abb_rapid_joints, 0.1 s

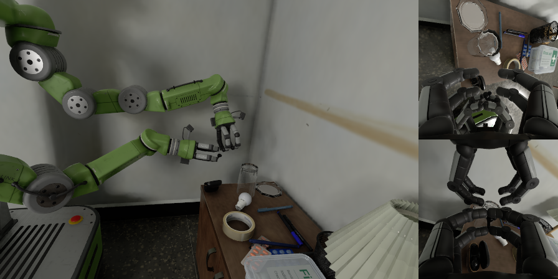R joints -40 3 34 68 -48 -60 141, 669 65 146, 98 -10 -16, -1 -90 44, 0, tips 18 -8 130, 18 5 130, -18 8 131, -18 -8 131. L joints -2 43 43 23 66 -116 136, 715 63 164, 19 -46 -87, -5 -89 46, 29, tips 18 22 131, 18 -22 131, -18 -22 131, -18 22 131. Torso joints 234. Camera 459 -609 445, 23 92 -32, 97 -22 8
T_ROB_R: MoveAbsJ [-40.0,3.4,34.4,67.7,-48.1,-60.2,141.4], vmax, fine, tool0;
T_ROB_R: g_MoveTo 0.0;
T_ROB_R: Set_thumb [18.4,-7.8,129.9];
T_ROB_R: Set_index [18.4,5.5,130.1];
T_ROB_R: Set_middle [-18.4,8.4,130.8];
T_ROB_R: Set_ring [-18.4,-7.6,130.7];
T_ROB_L: MoveAbsJ [-2.0,42.7,43.0,23.2,65.5,-116.2,136.3], vmax, fine, tool0;
T_ROB_L: g_MoveTo 28.9;
T_ROB_L: Set_thumb [18.4,22.5,130.8];
T_ROB_L: Set_index [18.4,-22.4,131.0];
T_ROB_L: Set_middle [-18.4,-22.4,131.0];
T_ROB_L: Set_ring [-18.4,22.4,131.0];
Set_torso [234.2];

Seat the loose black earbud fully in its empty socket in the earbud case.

T_ROB_R: MoveAbsJ [-39.9,3.3,34.4,67.7,-48.0,-60.1,141.3], vmax, fine, tool0;
T_ROB_R: g_MoveTo 0.2;
T_ROB_R: Set_thumb [18.4,-6.7,129.6];
T_ROB_R: Set_index [18.4,3.5,129.1];
T_ROB_R: Set_middle [-18.4,4.8,129.1];
T_ROB_R: Set_ring [-18.4,-4.1,129.1];
T_ROB_L: MoveAbsJ [-2.0,42.6,43.0,23.3,65.5,-116.2,136.3], vmax, fine, tool0;
T_ROB_L: g_MoveTo 28.7;
T_ROB_L: Set_thumb [18.4,22.3,130.7];
T_ROB_L: Set_index [18.4,-21.8,130.6];
T_ROB_L: Set_middle [-18.4,-21.8,130.6];
T_ROB_L: Set_ring [-18.4,21.8,130.6];
